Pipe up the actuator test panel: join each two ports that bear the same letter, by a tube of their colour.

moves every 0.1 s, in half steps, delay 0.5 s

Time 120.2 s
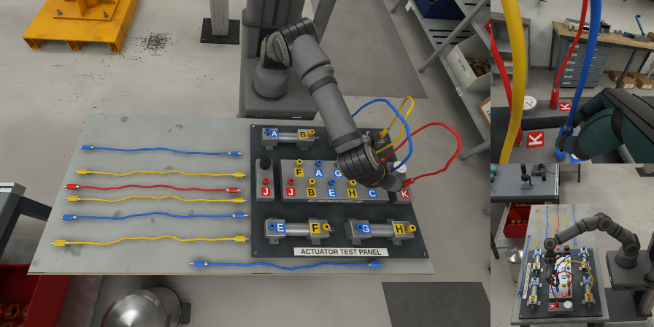C563 R603639313530585544582500443002t513528604i514548606m506538553e537587377

R498510500
hold
hold
hold
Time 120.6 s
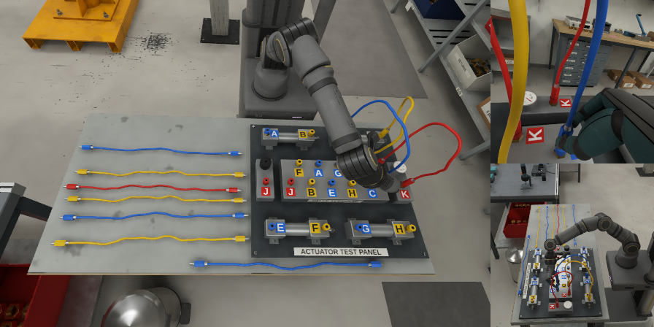C563 R602640313529585543582501443002t513528604i514548606m506538553e537587377

R498508500
R498512500
R498516500
R498518502
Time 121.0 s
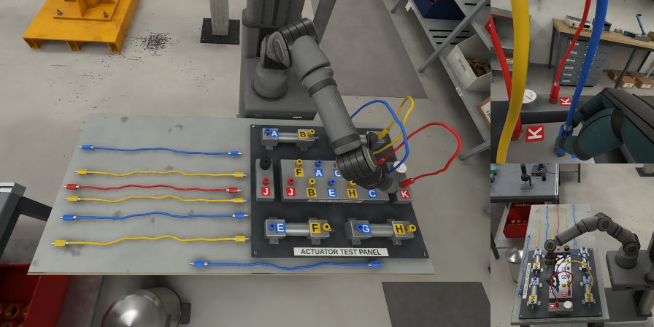C563 R602641313529586543582500443002t514529604i514549606m506538553e537587376

R498516502
hold
R498512500t503527487
hold
hold
